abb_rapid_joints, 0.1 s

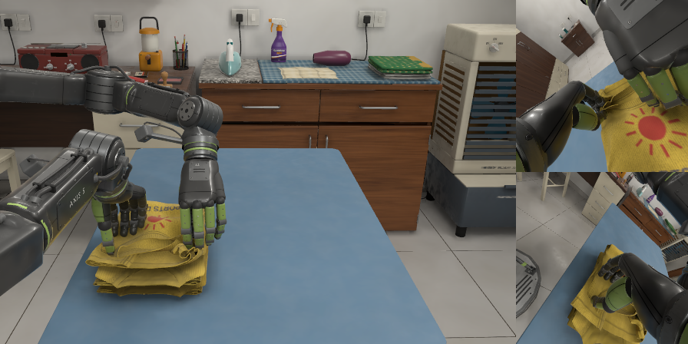R joints 75 28 -81 107 87 -59 -13, 391 38 66, -1 2 -100, 2 100 2, 42, tips 15 18 124, 21 75 125, 4 76 125, -13 76 122, -27 78 110. L joints 78 29 -81 77 108 -62 -48, 528 36 64, 0 -6 -100, -4 100 -6, 0, tips 16 -48 121, 22 -60 126, 4 -58 125, -12 -53 122, -28 -55 109. Torso joints 328. Base. Camera 596 -773 517, 5 93 -37, 100 -5 2
T_ROB_R: MoveAbsJ [74.9,27.9,-80.5,107.0,86.5,-58.8,-13.3], vmax, fine, tool0;
T_ROB_R: g_MoveTo 42.0;
T_ROB_R: Set_thumb [14.6,18.2,124.5];
T_ROB_R: Set_index [20.9,74.9,125.2];
T_ROB_R: Set_middle [4.1,75.5,125.2];
T_ROB_R: Set_ring [-12.9,75.6,121.7];
T_ROB_R: Set_little [-27.0,78.2,109.6];
T_ROB_L: MoveAbsJ [78.4,28.5,-80.6,76.6,108.0,-61.7,-48.0], vmax, fine, tool0;
T_ROB_L: g_MoveTo 0.0;
T_ROB_L: Set_thumb [15.8,-47.9,120.8];
T_ROB_L: Set_index [21.6,-60.3,125.8];
T_ROB_L: Set_middle [3.7,-58.3,124.7];
T_ROB_L: Set_ring [-12.3,-52.7,121.5];
T_ROB_L: Set_little [-27.9,-54.7,109.3];
Set_torso [328.4];
Set_base [0.0,0.0,0.0];

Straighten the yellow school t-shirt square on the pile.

T_ROB_R: MoveAbsJ [74.7,28.0,-80.7,106.9,86.4,-58.7,-13.5], vmax, fine, tool0;
T_ROB_R: g_MoveTo 42.4;
T_ROB_R: Set_thumb [14.7,18.0,124.5];
T_ROB_R: Set_middle [4.1,75.8,125.2];
T_ROB_R: Set_ring [-12.9,75.8,121.7];
T_ROB_R: Set_little [-27.1,78.4,109.6];
T_ROB_L: MoveAbsJ [78.3,28.5,-80.6,76.5,108.0,-61.7,-48.1], vmax, fine, tool0;
T_ROB_L: Set_thumb [18.9,-68.7,109.7];
T_ROB_L: Set_index [19.8,-41.3,117.8];
T_ROB_L: Set_middle [4.3,-50.3,120.8];
T_ROB_L: Set_ring [-12.4,-52.6,121.5];
T_ROB_L: Set_little [-27.8,-54.6,109.3];
Set_base [0.1,0.2,0.0];
